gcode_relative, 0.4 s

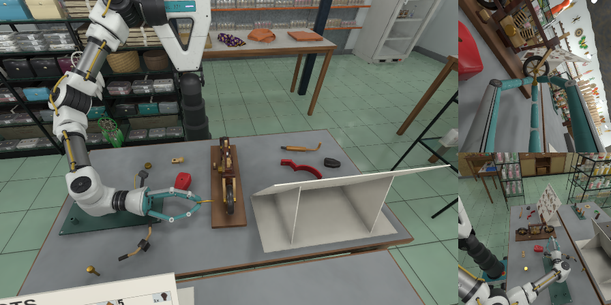R 604 -1 866, 10 99 -10, 86 -3 52, 8, tips 0 -10 199, 10 5 200, -9 5 200. Base. Camera 961 45 1411, -71 10 -69, 14 99 0

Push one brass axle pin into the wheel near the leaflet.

G91 G1 X0.3 Y5.4 Z-0.8 A0.2 B0.2 C0.1 S0.0
